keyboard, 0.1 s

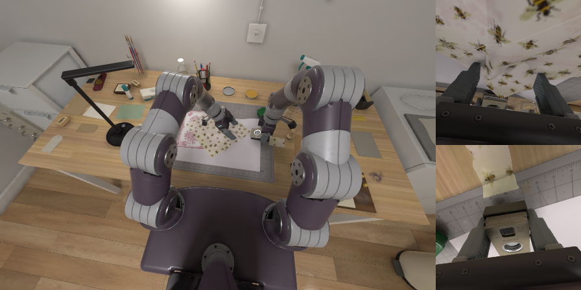R 227 641 424, 2 100 -1, -29 0 -96, 56. L 82 662 468, 60 80 -9, 16 0 99, 82. Base. Camera 684, 0 87 50, 100 0 0

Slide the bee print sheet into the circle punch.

R> a2 r1 x10 L> x1
